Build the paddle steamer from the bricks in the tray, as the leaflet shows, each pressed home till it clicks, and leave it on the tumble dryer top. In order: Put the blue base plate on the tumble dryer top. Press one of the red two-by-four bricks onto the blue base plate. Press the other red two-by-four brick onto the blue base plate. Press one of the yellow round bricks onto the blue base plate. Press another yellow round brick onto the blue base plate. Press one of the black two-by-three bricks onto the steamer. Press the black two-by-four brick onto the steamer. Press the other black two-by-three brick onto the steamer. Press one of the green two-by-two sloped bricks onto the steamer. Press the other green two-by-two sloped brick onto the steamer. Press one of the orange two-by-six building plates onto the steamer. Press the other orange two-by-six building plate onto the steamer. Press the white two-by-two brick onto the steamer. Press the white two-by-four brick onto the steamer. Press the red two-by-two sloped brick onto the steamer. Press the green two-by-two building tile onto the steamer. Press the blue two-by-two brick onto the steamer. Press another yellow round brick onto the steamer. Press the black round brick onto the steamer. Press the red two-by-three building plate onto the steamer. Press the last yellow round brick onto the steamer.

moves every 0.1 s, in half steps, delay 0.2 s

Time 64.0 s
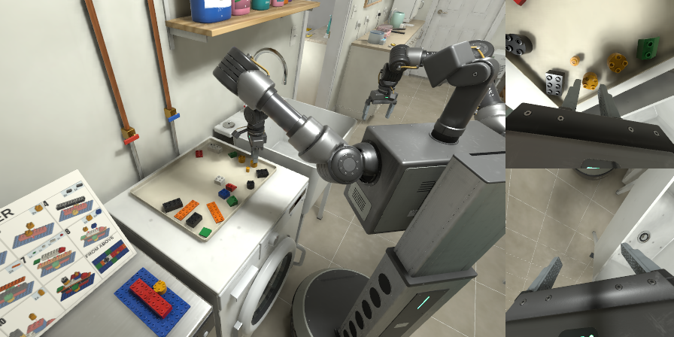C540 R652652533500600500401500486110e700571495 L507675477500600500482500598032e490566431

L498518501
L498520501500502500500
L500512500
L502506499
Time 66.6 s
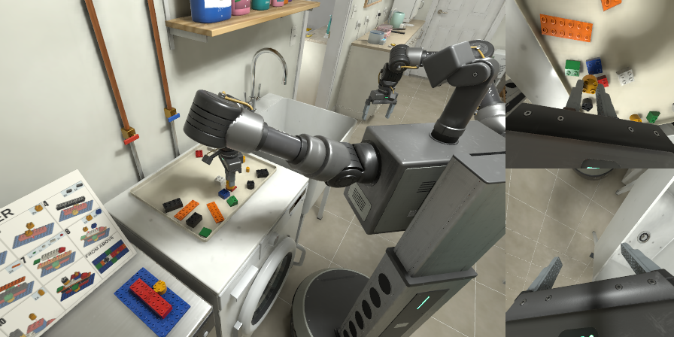C540 R652652533500600500401500486110e700571495 L484668431500600501461499592024e481570372

L444500382498482501500
L444500382500482500500
L445498384500482500500
L445498384498482501500
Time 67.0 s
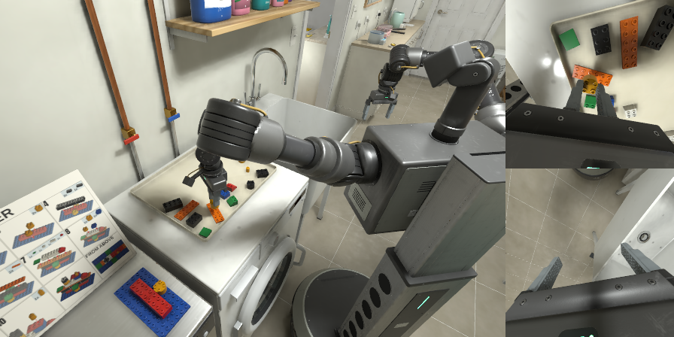C540 R652652533500600500401500486110e700571495 L472667406500600500449500586024e491566354

L445500384498482501500
L444500382498482501500
L445500384499484503500
L445500384499484503500
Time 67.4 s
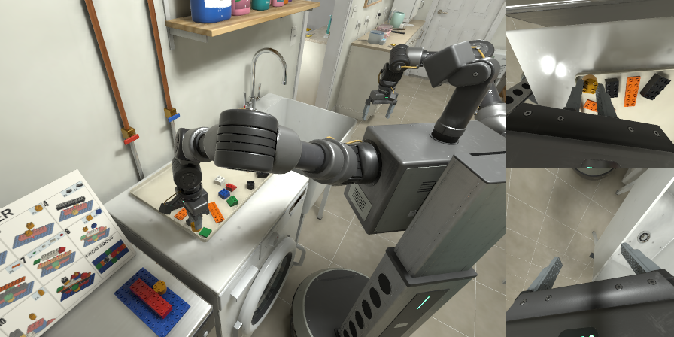C540 R652652533500600500401500486110e700571495 L459668379501600500437500577024e499565343

L444498387500482500500
L443498385500482500500
L447500390498482501500
L450500397498484501500
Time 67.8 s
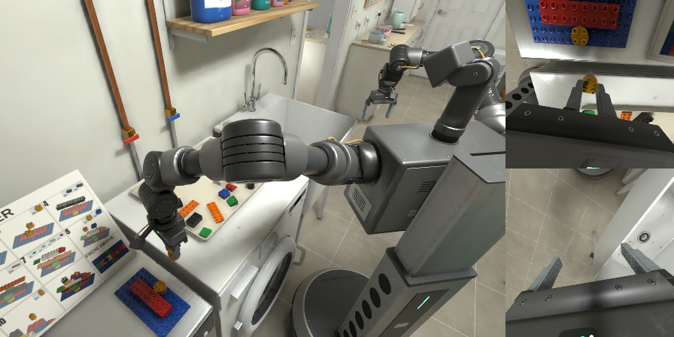C540 R652652533500600500401500486110e700571495 L447667354500600501428500569024e501567338

L455500410498486501500
L463502424498488501500
L475510448498492501500
L484518470
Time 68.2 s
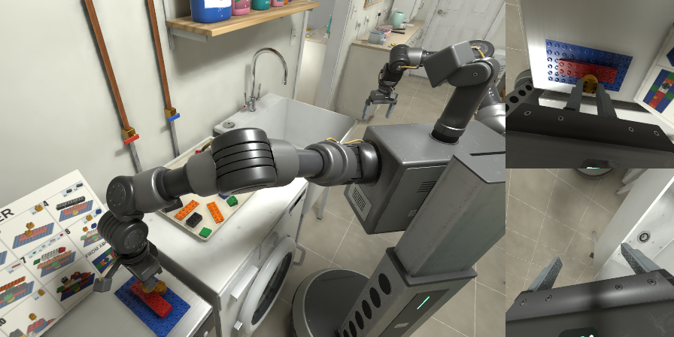C540 R652652533500600500401500486110e700571495 L436667332500600501420500560024e496572339

L492516486498498501500
hold
L500500500
hold
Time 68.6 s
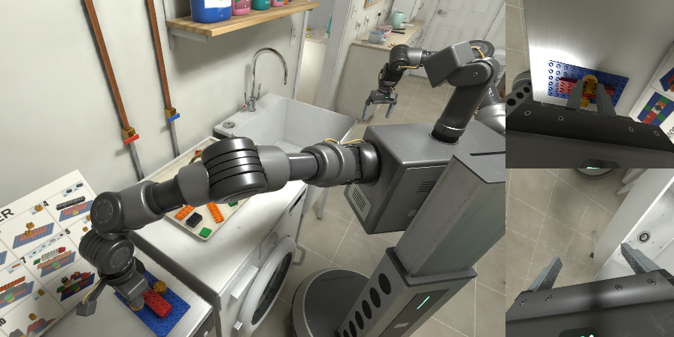C540 R652652533500600500401500486110e700571495 L432670324500600500418500557024e493577340

L500500500
hold
hold
hold
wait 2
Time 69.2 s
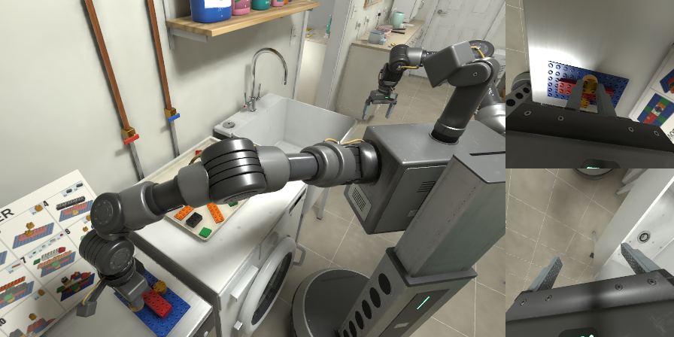C540 R652652533500600500401500486110e700571495 L432670324500600500418500557024e493578340

hold
L503502501
L505506502502500499500
L503514503
L503522501
L501524502
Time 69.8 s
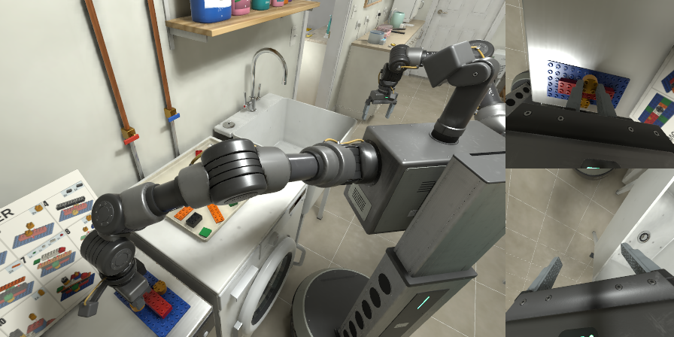C540 R652652533500600500401500486110e700571495 L433671325500600500418500557024e493578339

L501518502
L503512501
L503510501
L500510500
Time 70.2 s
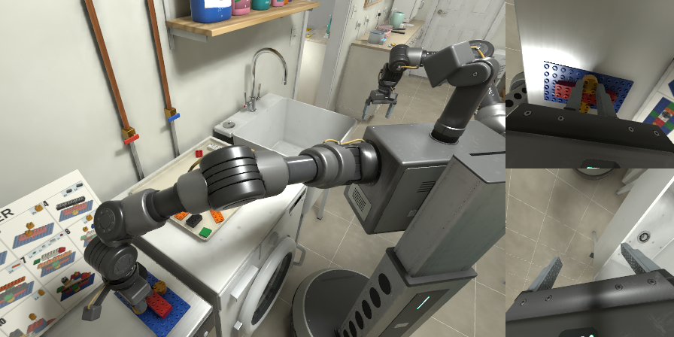C540 R652652533500600500401500486110e700571495 L433676325500600500418500557024e492580339

L500510500
L500512500
L500516500
L500520500
